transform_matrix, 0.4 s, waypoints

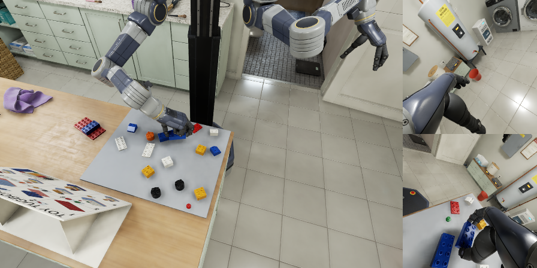R 463 -85 61, 1 0 -100, -18 98 0, 58, tips 15 10 124, 24 82 125, 6 82 125, -9 40 59, -21 39 54. L 242 590 261, 0 0 -100, -62 -78 0, 96, tips 15 12 123, 21 -106 124, 4 -106 125, -13 -107 122, -28 -104 102. Base. Camera 1008 10 702, -65 0 -76, -3 100 2
right matrix: -0.984 -0.179 0.007 0.463 -0.179 0.984 -0.004 -0.085 -0.006 -0.005 -1.000 0.061; gripper: 0.058; thumb: 0.015 0.010 0.124; index: 0.024 0.082 0.125; middle: 0.006 0.082 0.125; ring: -0.009 0.040 0.059; little: -0.021 0.039 0.054
left matrix: 0.782 -0.623 0.004 0.242 -0.623 -0.782 0.003 0.590 0.002 -0.005 -1.000 0.261; gripper: 0.096; thumb: 0.015 0.012 0.123; index: 0.021 -0.106 0.124; middle: 0.004 -0.106 0.125; ring: -0.013 -0.107 0.122; little: -0.028 -0.104 0.102
base: 0.000 0.000 0.000

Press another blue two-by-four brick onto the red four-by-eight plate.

right matrix: -0.993 0.118 0.005 0.454 0.118 0.993 0.000 -0.136 -0.005 0.001 -1.000 0.061; gripper: 0.043; thumb: 0.017 0.043 0.117; index: 0.022 0.064 0.122; middle: 0.005 0.066 0.121; ring: -0.010 0.040 0.057; little: -0.021 0.041 0.052
left matrix: 0.783 -0.623 0.004 0.242 -0.623 -0.783 0.003 0.590 0.001 -0.005 -1.000 0.261
